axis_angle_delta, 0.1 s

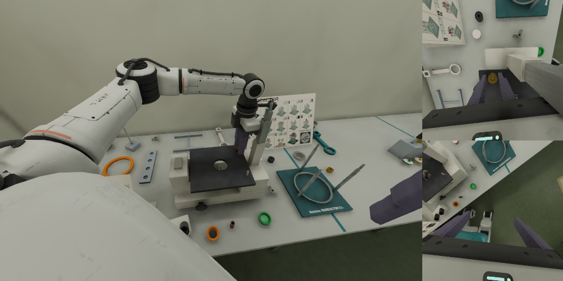R 336 -162 1160, 0 0 -100, 0 -100 0, 128. L 542 199 943, 0 0 -100, -64 -77 0, 32. Base. Head 36 42. Camera 138 49 1361, 60 44 -67, 59 -81 0

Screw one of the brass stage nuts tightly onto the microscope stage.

right position: 0.0 0.0 0.0
left position: 0.0 0.0 0.0; rotation: 0.08 -0.07 -0.99 0.1; gripper: 2.0
base: 0.0 0.0 0.0
